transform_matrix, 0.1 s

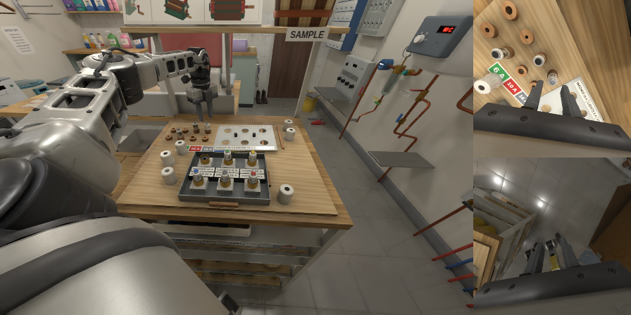R 405 -276 145, 0 0 -100, -24 -97 0, 32. L 510 526 91, 0 -1 -100, 98 -18 0, 35. Base. Head 38 41. Camera 107 51 398, 59 46 -66, 61 -79 0
right matrix: 0.971 -0.240 0.001 0.405 -0.240 -0.971 0.001 -0.276 0.001 -0.001 -1.000 0.145; gripper: 0.032
left matrix: 0.180 0.984 -0.004 0.510 0.984 -0.180 -0.007 0.526 -0.008 -0.003 -1.000 0.091; gripper: 0.035
base: 0.000 0.000 0.000
head: 0.658 0.722

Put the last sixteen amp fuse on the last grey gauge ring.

left matrix: 0.181 0.984 0.000 0.511 0.984 -0.181 -0.002 0.527 -0.002 0.000 -1.000 0.088
